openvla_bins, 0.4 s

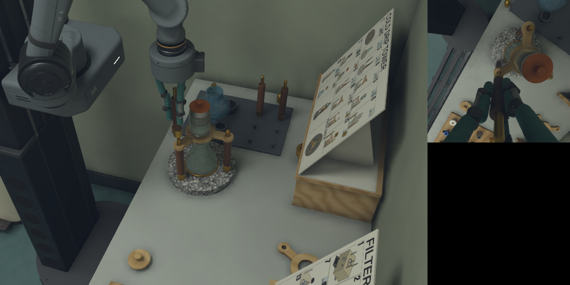R -91 -67 1226, 0 70 72, 52 -61 60, 21. Camera 1852, 0 -70 -72

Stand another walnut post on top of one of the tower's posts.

128 133 133 128 128 128 26
